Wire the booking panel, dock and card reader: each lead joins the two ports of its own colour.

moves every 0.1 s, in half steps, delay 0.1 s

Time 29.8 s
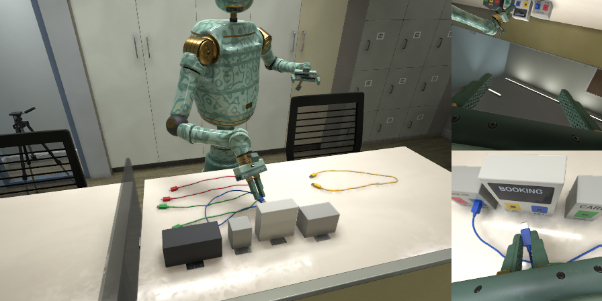C529 R533652432532579448415500448014e452608499 L600583573480507402598505480110e576581690

R498542464498536500500
R499534476498532502500
R499522488498528502500
R498512496500520500500
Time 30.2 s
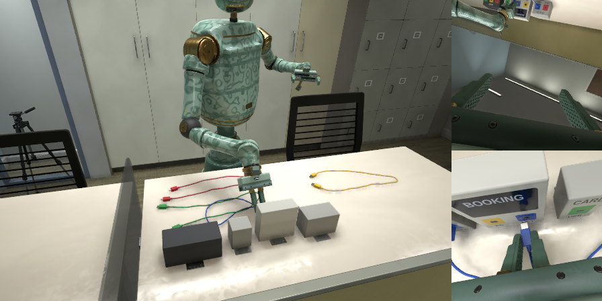C529 R532660425517579441404499472014e464612502 L600584573480507402598505480110e576581690

R500506500500508500500
hold
R500500500500500500500
hold
R500498498
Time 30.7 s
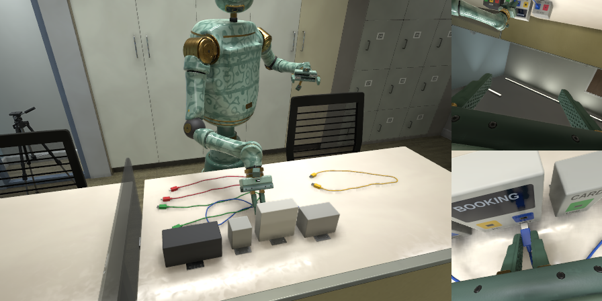C529 R532661424513579440402500478014e469614503 L600584573480507402598505480110e576581690

R498498494496500498500
R498498490
R500498490
R502498490
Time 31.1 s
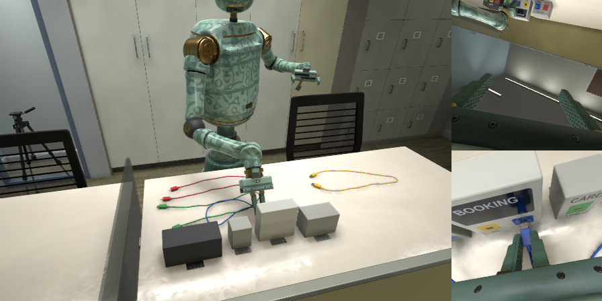C529 R532661423514577438402500478014e468613503 L600583573480507402598505480110e576581690

R502500490
R503500488
R503498488
R503498484
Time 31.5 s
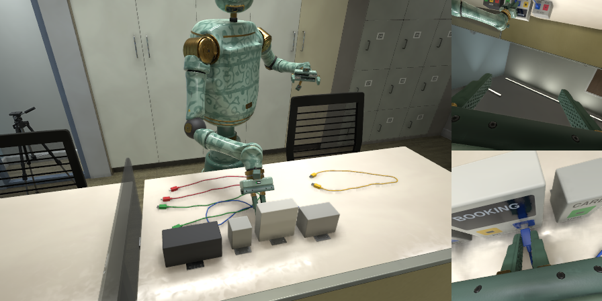C529 R533661421514578439402500478014e469613502 L600583573480507402598505480110e576581690

R503498482
R503498482
R503498478
R505498474
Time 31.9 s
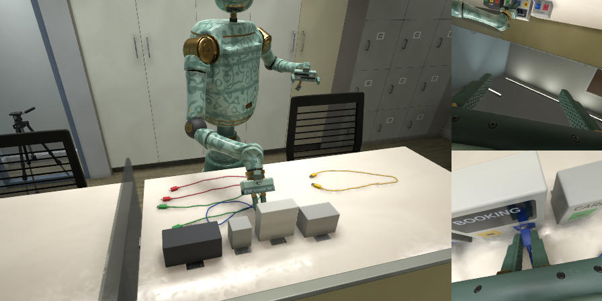C529 R533661420514579440402500478014e470612500 L600583574480507402598504480110e576581690

R505498470
R505498474
R506498468
R506498464
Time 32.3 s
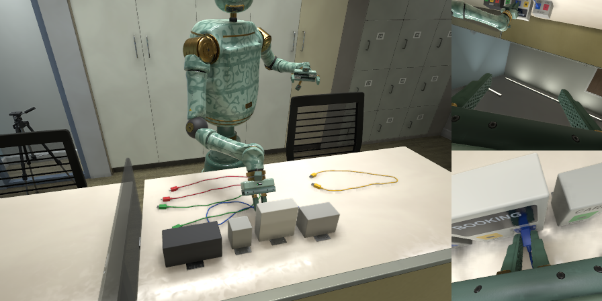C529 R533661419513579440402500478014e472612499 L600583574480507402598504480110e576581690

R508500460
R500506494500500500500
hold
hold
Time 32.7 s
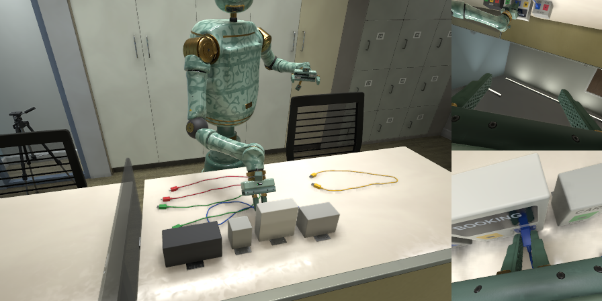C529 R533661419513580441402500478014e472612499 L600583573480507402598505480110e576581690

hold
hold
hold
R500504498
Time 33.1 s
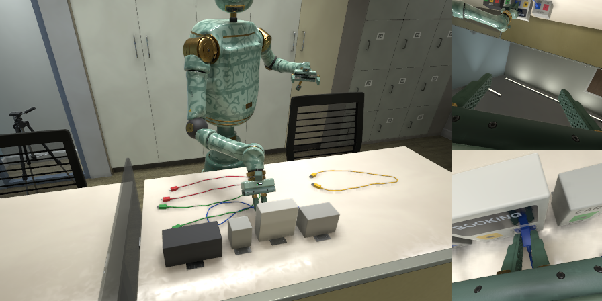C529 R533661419513579440402500478014e472612500 L600583573480507402598504480110e576581690

R500504500
R500504496
R502504492
hold
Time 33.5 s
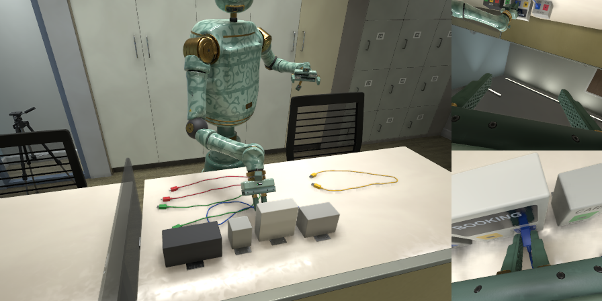C529 R533661419513579440402500478014e472612500 L600583573480507402598504480110e576581690

hold
hold
R500502498
hold
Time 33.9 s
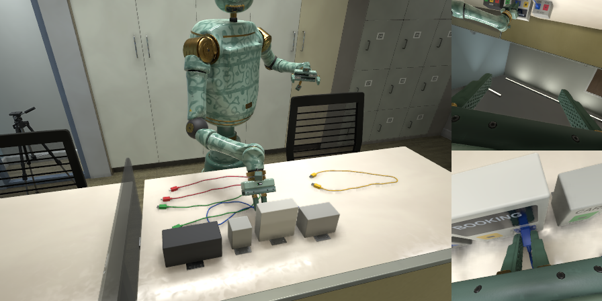C529 R533661419513579440402500478014e472612500 L600583573480507402598504480110e576581690

hold
hold
R500500500
hold
hold
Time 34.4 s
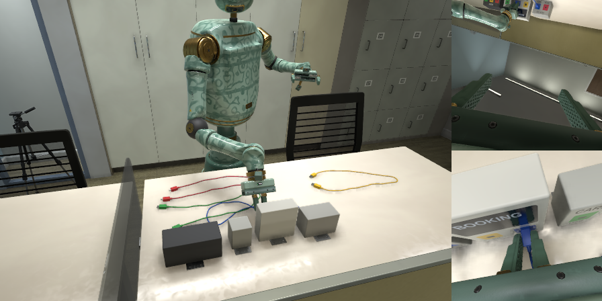C529 R533661419513579440402500478014e472612500 L600583573480507402598505480110e576581690

hold
R500500500500500500515 L500488498
R500498500500500500513 L500474492
R500488502 L503456476
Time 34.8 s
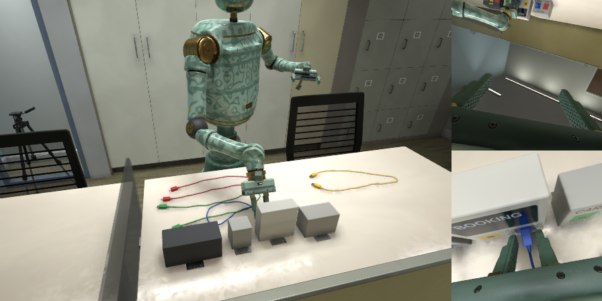C529 R533661419513579440402500478028e472612500 L600582573480507402598505480110e577580690

R500474508 L504442458
R505448526500492500500 L507440442
R510424545500482498500 L509446436
R515416553500476498500 L509452436e573478449
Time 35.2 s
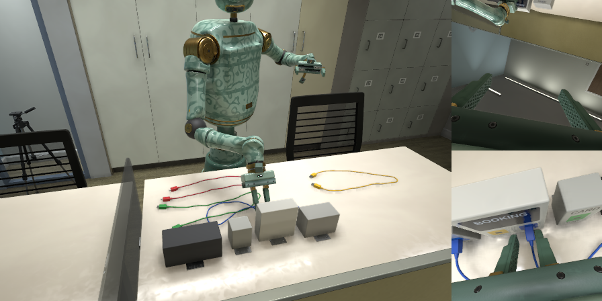C529 R534653423516579441403500474027e470613502 L602570562480507402598505480110e590572686

R521418555500474500500 L509458434
R527420557500472500500e490500504 L509464432
R533422562500472500500e496500502 L509468434
R535424564498472498500 L506476450
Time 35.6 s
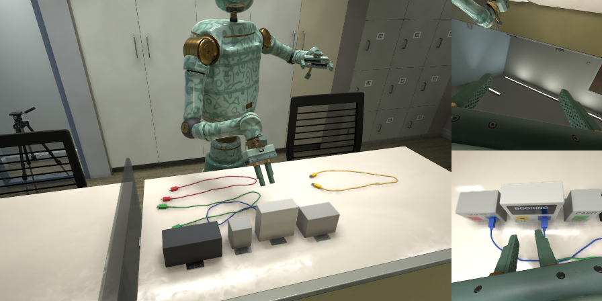C529 R539634436528579445411500455027e466614504 L604561547480507402598504480110e605569674

R539426566498472498500 L503484470
R543426568500472500500 L501492486
R545428568500472500500
R543434566500472498500
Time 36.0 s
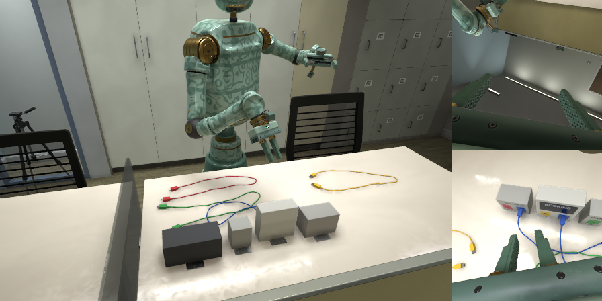C529 R548618451540578451422500437027e470614505 L605558541480507402598504480110e611569666

R541440562500472498500
R532454548500474500500e532496494
R521474531500478500500e515496489
R511488515500486498500
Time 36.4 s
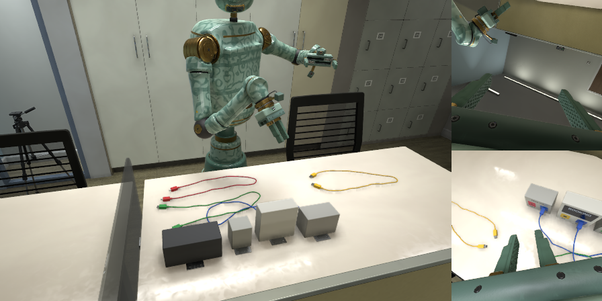C529 R555607463549577459436500423027e479614505 L605558542480507402598504480110e611569666

hold
hold
hold
B500500499
B500500495
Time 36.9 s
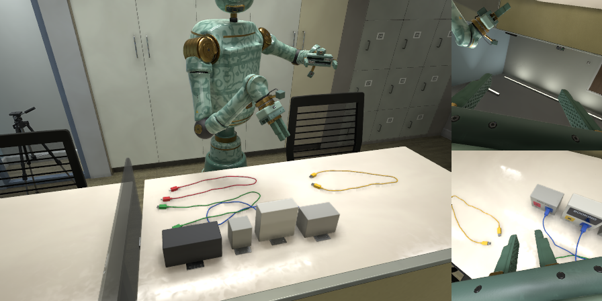C529 R556606464551577462439501420027e479614504 L605558542480507402598504480110e611569666

B501499488
B501499481
B501498474
B502498467
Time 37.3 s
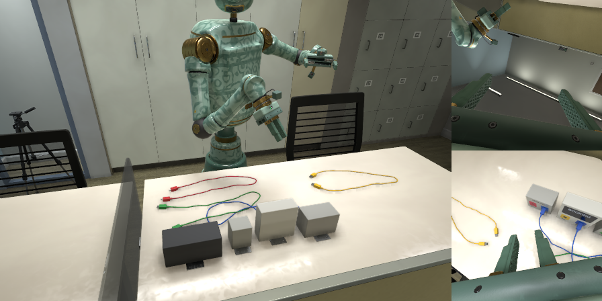C529 R553606462550577460437501422027e477614505 L604558539477507403597504478110e613569662

B502498462
L500500500 B502497456
B503496450
R498498500 B503496445
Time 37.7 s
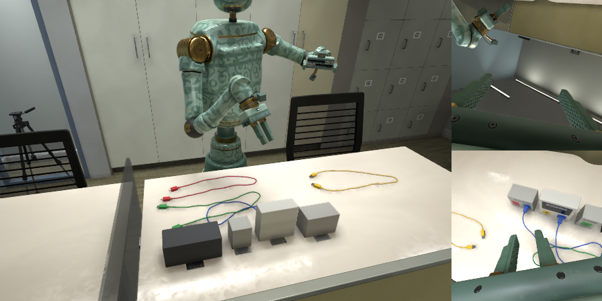C529 R537606455545577454428501431027e467614507 L597558525465507407594505466110e621569647

B503496440
B504496436
B504496431
B504496428
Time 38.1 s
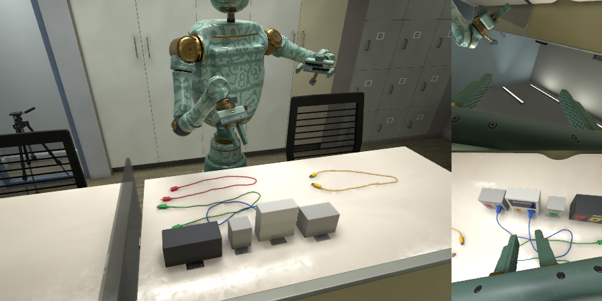C529 R512606449536577447417501445027e453614512 L583558506449507414586504449110e630569622

B504495425
B504495422
B504495420
B504494419
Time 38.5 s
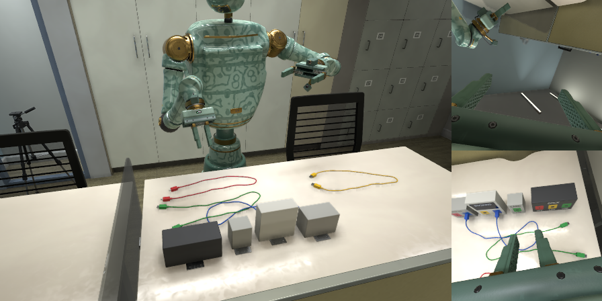C529 R480606447522577440406501466027e437614523 L562558486430507429572504430110e634569588

B504494418
B504495418
B504495418
B504494419
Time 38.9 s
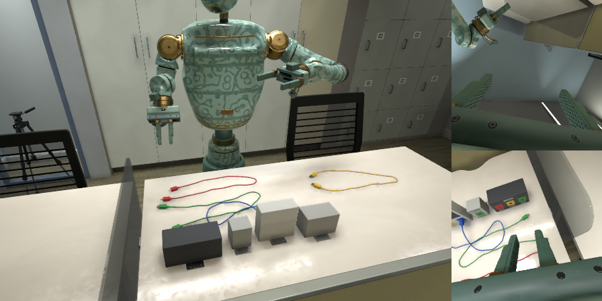C529 R444606454507577436400501491027e422614538 L534558471415507449552504415110e630569552

B504494420
B504495421
B504495423
B504495427
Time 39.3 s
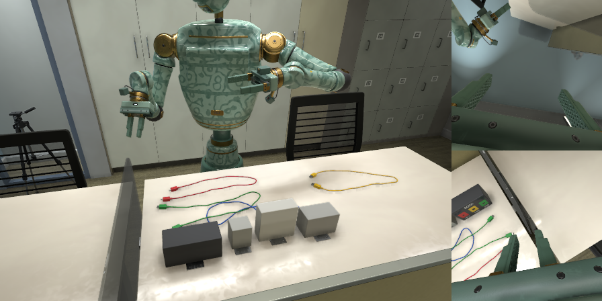C529 R413606470491577437401501516027e412614557 L504558464404507471529504404110e617569518

B504496431
B504496434
B503496438
B503496443
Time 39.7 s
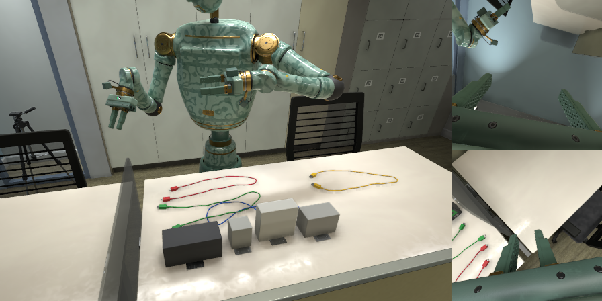C529 R392606487479577440406501534027e408614574 L480558463401507490510504401110e599569492

B503497449
B502497454
B502497460
B502498466
